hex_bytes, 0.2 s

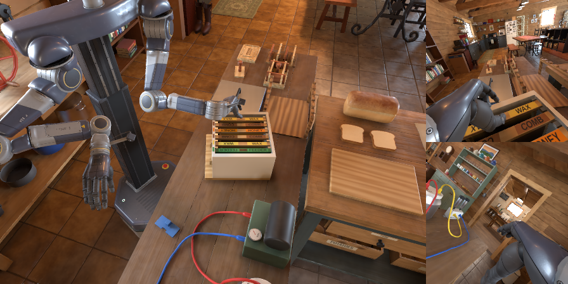R -347 773 439, 8 82 -57, 12 -57 -81, 96, tips 15 -12 123, 21 106 124, 4 106 125, -13 107 122, -28 104 102. L 115 856 920, 50 85 17, -1 20 -98, 16, tips 16 -26 125, 15 -71 126, 6 -44 72, -10 -40 65, -21 -39 59. Base. Camera 1065, -1 76 65, 100 1 0

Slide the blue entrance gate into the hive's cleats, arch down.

8008008008008008000008008008008008008008008008008008008008008008008E17B467B7597F67A1D9080080080080080080080180281280080480E800800800800800800
